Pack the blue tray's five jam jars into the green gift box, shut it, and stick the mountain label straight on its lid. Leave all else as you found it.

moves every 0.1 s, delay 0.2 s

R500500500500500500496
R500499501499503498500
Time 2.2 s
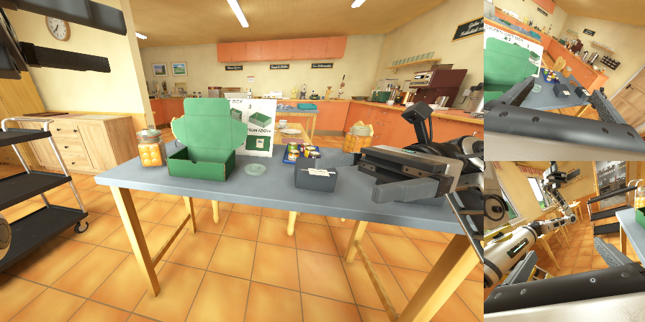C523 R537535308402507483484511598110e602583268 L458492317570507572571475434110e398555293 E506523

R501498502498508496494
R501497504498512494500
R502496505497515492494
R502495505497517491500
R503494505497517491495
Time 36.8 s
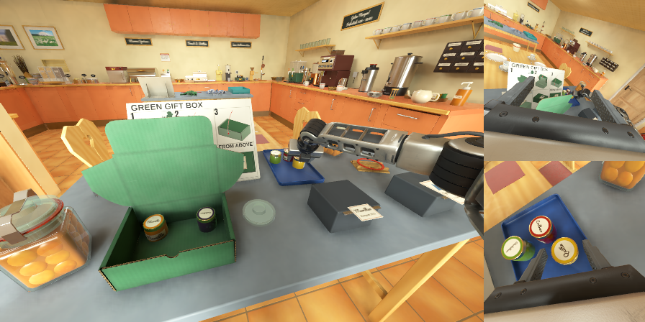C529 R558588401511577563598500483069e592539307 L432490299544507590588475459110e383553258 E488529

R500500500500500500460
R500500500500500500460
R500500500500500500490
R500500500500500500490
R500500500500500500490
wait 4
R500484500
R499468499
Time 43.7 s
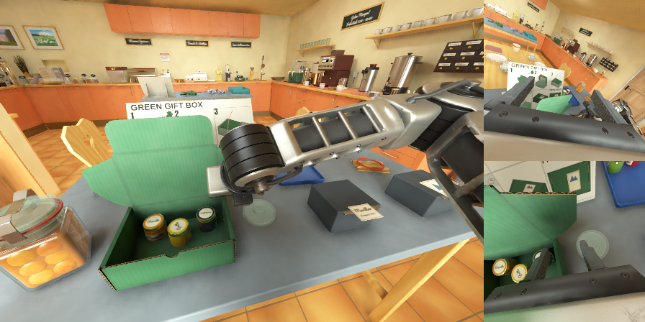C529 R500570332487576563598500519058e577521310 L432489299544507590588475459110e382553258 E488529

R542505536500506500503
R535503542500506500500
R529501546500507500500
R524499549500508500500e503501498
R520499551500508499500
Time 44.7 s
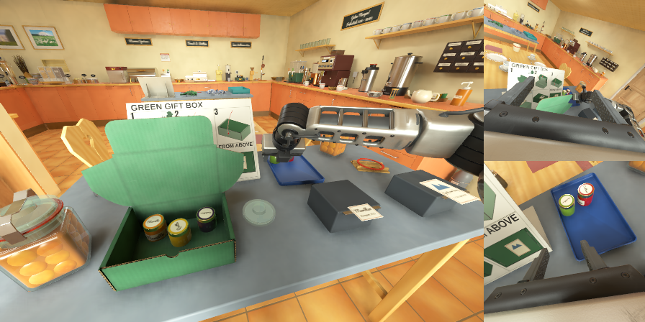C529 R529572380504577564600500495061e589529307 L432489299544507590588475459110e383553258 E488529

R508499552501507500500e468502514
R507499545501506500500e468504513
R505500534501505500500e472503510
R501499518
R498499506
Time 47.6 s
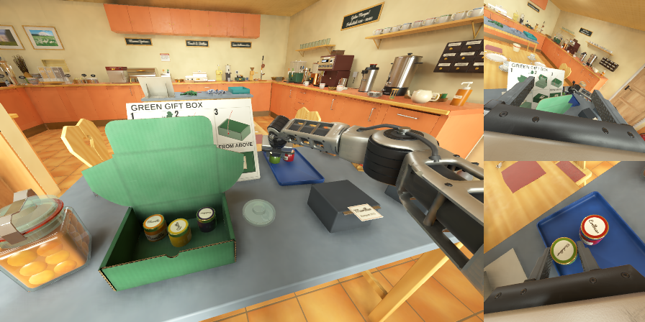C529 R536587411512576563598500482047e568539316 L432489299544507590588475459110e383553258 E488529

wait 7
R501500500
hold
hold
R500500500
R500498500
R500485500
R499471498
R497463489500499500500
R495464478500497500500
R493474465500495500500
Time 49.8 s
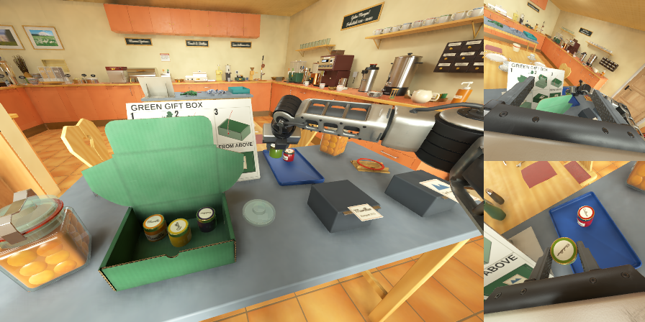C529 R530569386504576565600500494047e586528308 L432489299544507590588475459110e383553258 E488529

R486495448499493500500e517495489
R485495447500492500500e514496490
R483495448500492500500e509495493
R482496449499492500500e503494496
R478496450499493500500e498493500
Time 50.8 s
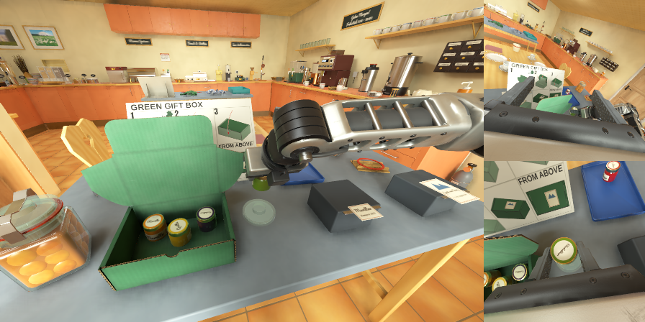C529 R508564334486576563598500522047e587520306 L432489299544507590588475459110e382553258 E488529

R452498474499494500500
R451499476500495501500
R451499476500497501500
R452499475e444490501
R453499474
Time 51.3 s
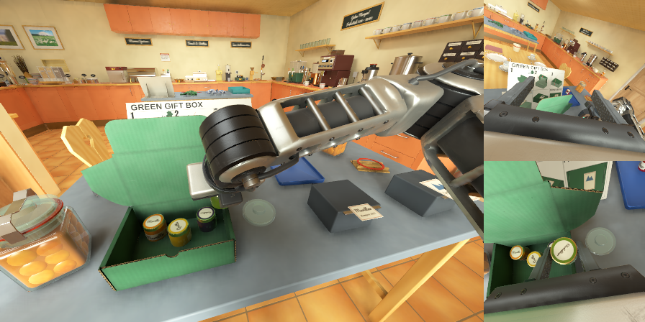C529 R483563319480577561595500531047e561514312 L432489299544507590588475459110e382552258 E488529

R455499472501501500500
R457498470500503500500
R460498469500505500500
R466498473500505501500
R474499479500503501500
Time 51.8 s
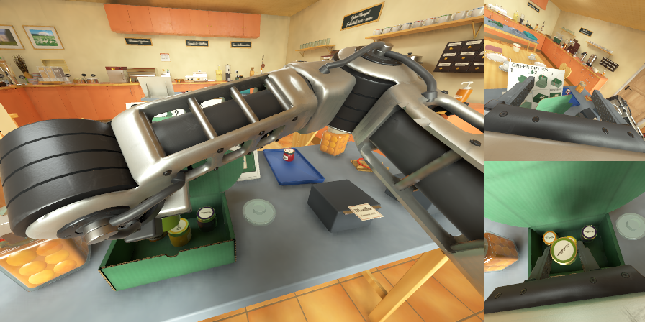C529 R459563304483577562596499527047e530511306 L432489299544507590588475459110e383552258 E488529

R487499489
R496499497500501500500
hold
R500500500
R500501502
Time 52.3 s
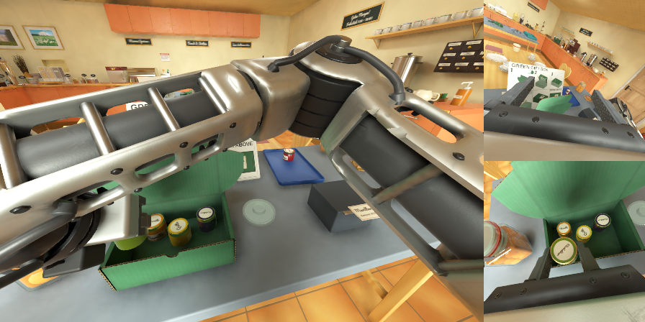C529 R452562299485577562597500523047e521511302 L432489299544507590588475459110e382552258 E488529

R498507513
R496515523
R497528521
R498537512
R499539506
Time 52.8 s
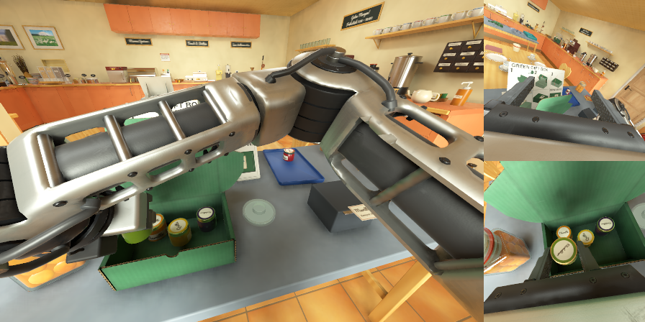C529 R451569306485577562597500523047e522515305 L432489299544507590588475459110e383552258 E488529

R499537503
R500530501
R500521500500500500510
R500511499500500500508
hold
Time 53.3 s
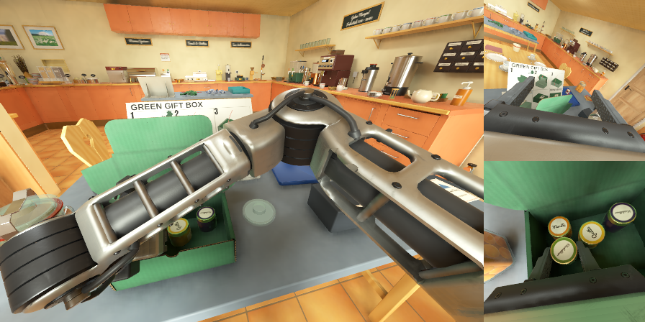C529 R451587307485577562597500523048e519523306 L432489299544507590588475459110e383552258 E488529

hold
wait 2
R500485500
R501468499
R504455499e511474497
R510454502
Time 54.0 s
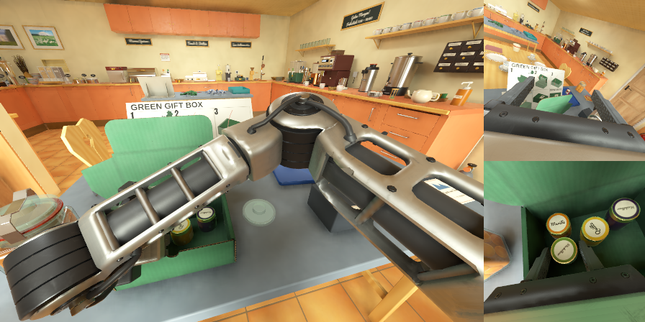C529 R451583307485577562597500523055e520521306 L432489299544507590588475459110e383552258 E488529

R524469513500499500500
R538487523500498500503
R546498527500498500500
R548502527
R549503526
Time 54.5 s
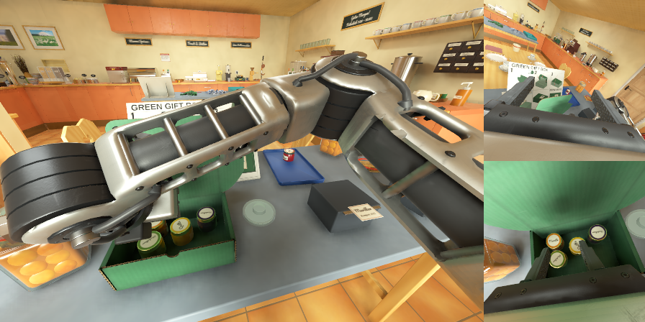C529 R463567313484577562597500525058e539513310 L432489299544507590588475459110e383553258 E488529

R550503525500500500503
R550503523500501500500e557504497
R550504523500502499500
R549504524500503499500
R549505525500504500504
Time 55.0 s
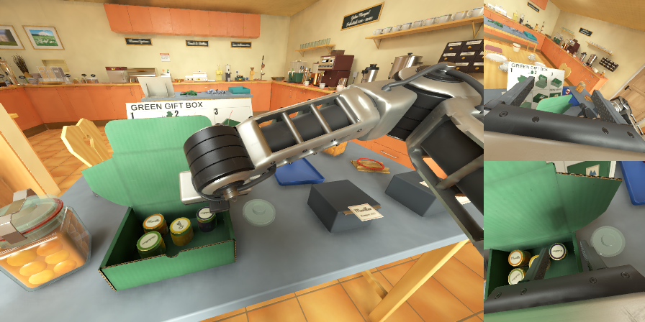C529 R489569327483576562597501525061e570516311 L432489299544507590588475459110e383553258 E488529

R548505529500504500500
R545504532500505500500e540511482
R540502538500506500500e530508484
R535499542500506499504e522507488
R532498545500506499500e516506491
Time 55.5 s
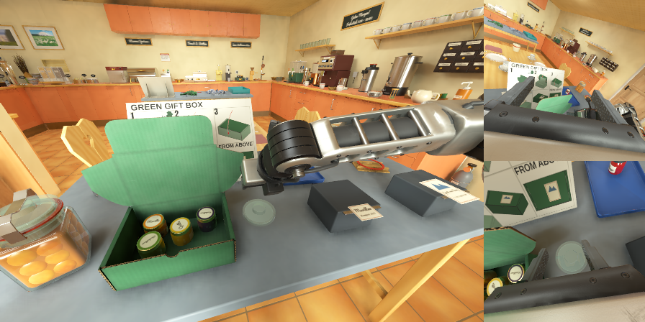C529 R514571342488577563598500518065e594523303 L432489299544507590588475459110e382553258 E488529

R530497547500506500500e508505495
R528497548500506500500e504504498
R527498549500506500500e499503502
R525499549501505500500e495503505
R523500549501505500500e490502508
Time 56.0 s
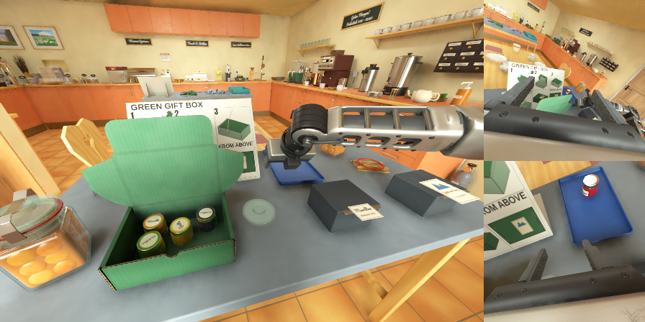C529 R531570367495577564600500507069e598526301 L432489299544507590588475459110e382552258 E488529

R523501550501505500500
R522501550500505500500
R522502550500505500500
R520502549501505500500
R517503542501504500500
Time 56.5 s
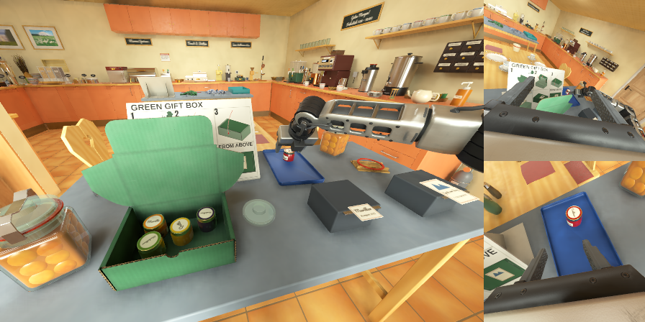C529 R544571394502577564600500498069e590528306 L432489299544507590588475459110e382553258 E488529

R512502532501503500500
R505501518
R500500506
hold
hold
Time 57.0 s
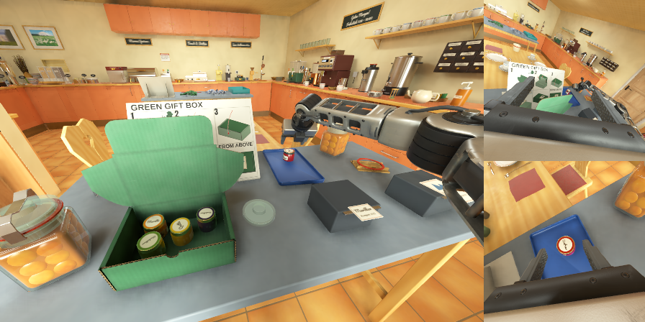C529 R551572411505577564600500492069e581531311 L432489299544507590588475459110e383553258 E488529

hold
hold
R500509505
R501519511
R501528513
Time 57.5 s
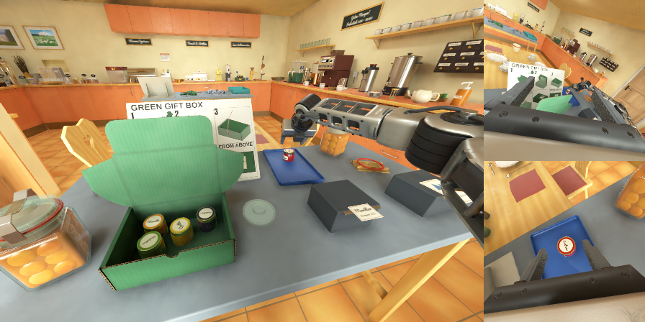C529 R551573412505576564600500492069e580531312 L432489299544507590588475459110e383553258 E488529

R501529512
R500525507
R500519503
R500510500
hold
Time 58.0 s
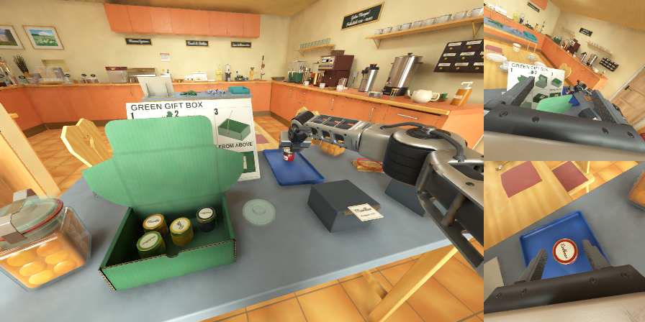C529 R551586416505576564600500492069e575538314 L432489299544507590588475459110e383553258 E488529

R500500500
R500500500500500500460
R500500500500500500460
R500500500500500500460
R500500500500500500490
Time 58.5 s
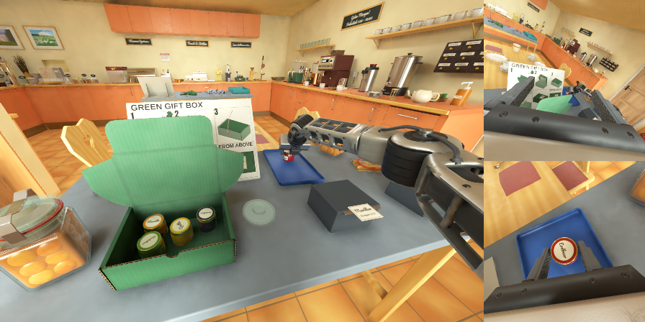C529 R551587416505576564600500492047e575539314 L432489299544507590588475459110e383553258 E488529

R500500500500500500490
R500500500500500500490
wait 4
R500484500
R499469498
R495460489500499500500
R489464478500498500500
R484475465500497500500e526479487
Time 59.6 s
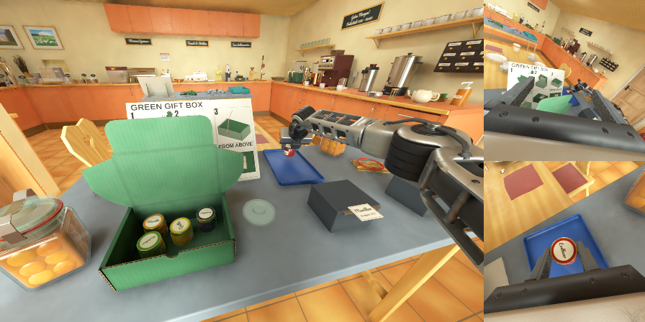C529 R550577414505576564600500493046e577534313 L432489299544507590588475459110e383553258 E488529

R479487455499496500500
R477493450499496500500
R476494450500496500500
R476495449500495500500
R476495449499495500500
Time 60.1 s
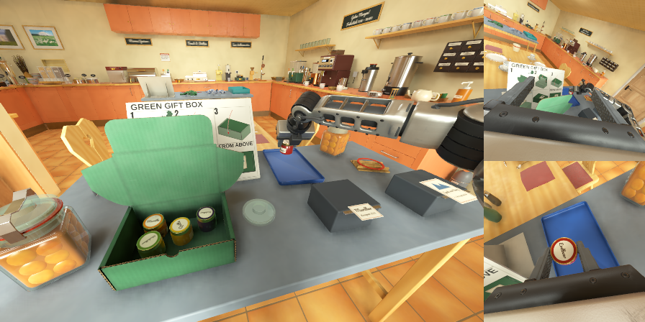C529 R539568392501576565600500499046e591526305 L432489299544507590588475459110e383552258 E488529

R476496450499495500500
R476496450499496500500
R475496449499496500500e502491496
R474496450500495500500e501490497
R474497450500495500500e496491500
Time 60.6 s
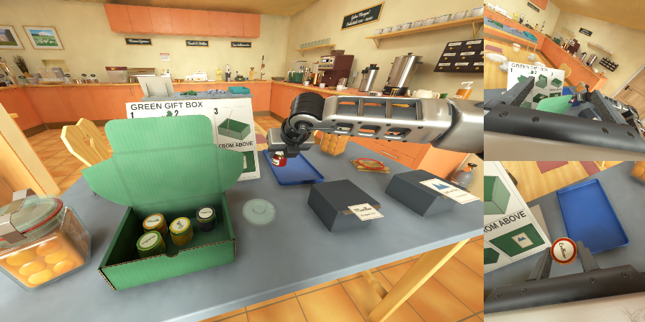C529 R527566365495576564600500508046e596523301 L432489299544507590588475459110e382552258 E488529

R473497451499495500500e492491503
R471497452499495500500e485488506
R468497453499495500500e478486509
R465497455499495500500e470485511
R463498458500496500500e463485513
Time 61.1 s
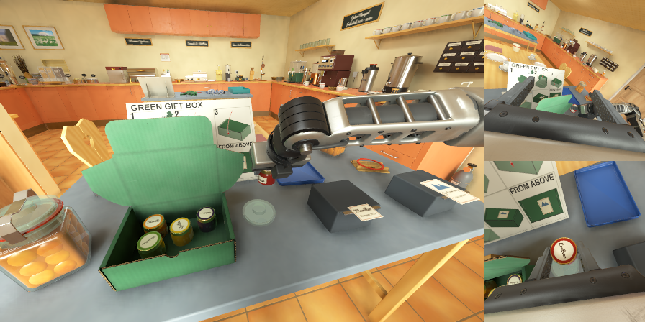C529 R512564339489576564599500517046e590518303 L432490299544507590588475459110e382553258 E488529

R461498460500496500500e456484512
R459498461e451484511
R459498462500498500500e446485507
R460499464e446487504
R467499469e453489499
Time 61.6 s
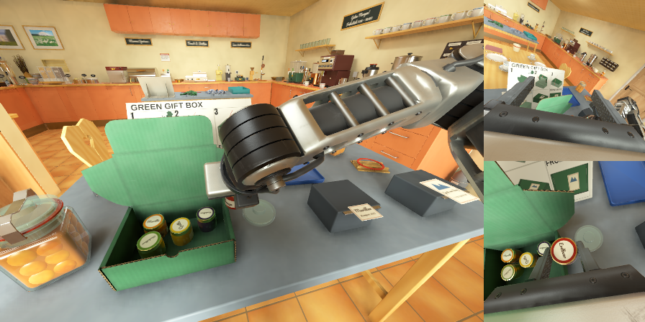C529 R492563317486576563597499523046e566509309 L432489299544507590588475459110e383552258 E488529

R475499475
R487499486
hold
R500500500
hold
